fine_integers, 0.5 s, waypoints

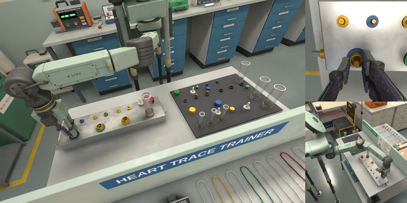R 648 -467 81, 0 -2 -100, 0 100 -2, 20. Base. Camera 1040 -175 521, -69 11 -71, 26 96 -11
64772,-46720,8128,-8,-31389,329,1998,0,0,0

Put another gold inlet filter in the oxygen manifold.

64686,-44854,11344,-3,-31386,336,2000,-13,-14,1
